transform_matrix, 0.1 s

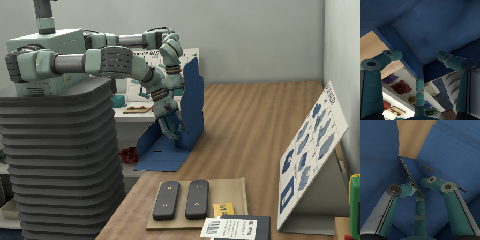R 511 -45 51, 38 -14 -91, -92 3 -39, 0, tips 0 -5 146, 10 2 144, -5 3 146. L 464 135 100, 0 1 -100, -5 -100 -1, 75, tips 0 45 146, 40 -23 147, -39 -23 147. Base. Camera 920 -1463 583, -26 92 -30, 97 24 -9
right matrix: -0.081 -0.921 0.380 0.511 -0.990 0.030 -0.136 -0.045 0.114 -0.388 -0.915 0.051; gripper: 0.000; thumb: 0.000 -0.005 0.146; index: 0.010 0.002 0.144; middle: -0.005 0.003 0.146
left matrix: 0.999 -0.052 -0.005 0.464 -0.052 -0.999 0.005 0.135 -0.005 -0.005 -1.000 0.100; gripper: 0.075; thumb: 0.000 0.045 0.146; index: 0.040 -0.023 0.147; middle: -0.039 -0.023 0.147
base: 0.000 0.000 0.000

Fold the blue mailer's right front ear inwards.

right matrix: -0.075 -0.923 0.378 0.509 -0.991 0.026 -0.133 -0.045 0.112 -0.384 -0.916 0.047; gripper: 0.036; thumb: 0.000 0.021 0.127; index: -0.021 -0.012 0.118; middle: 0.027 -0.016 0.114
left matrix: 0.980 -0.199 -0.007 0.471 -0.199 -0.980 -0.003 0.110 -0.006 0.004 -1.000 0.091; gripper: 0.074; index: 0.039 -0.023 0.146; middle: -0.039 -0.022 0.146
